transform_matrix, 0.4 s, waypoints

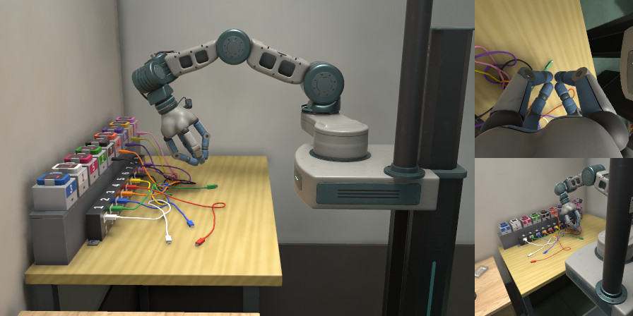R 441 -98 98, -48 -8 -88, -37 92 12, 12, tips 0 -15 158, 15 0 157, 0 15 157, -15 0 157. Base. Camera 267 1257 479, 5 -96 -27, -100 -5 0
matrix: -0.798 -0.368 -0.477 0.441 -0.378 0.922 -0.079 -0.098 0.469 0.117 -0.875 0.098; gripper: 0.012; thumb: 0.000 -0.015 0.158; index: 0.015 0.000 0.157; middle: 0.000 0.015 0.157; ring: -0.015 0.000 0.157
base: 0.000 0.000 0.000

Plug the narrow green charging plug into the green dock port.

matrix: -0.669 -0.630 -0.395 0.448 -0.584 0.774 -0.245 -0.095 0.460 0.066 -0.886 0.075; gripper: 0.015; thumb: 0.000 -0.017 0.158; index: 0.018 0.000 0.157; middle: 0.000 0.017 0.157; ring: -0.018 0.000 0.157
base: 0.000 0.000 0.001
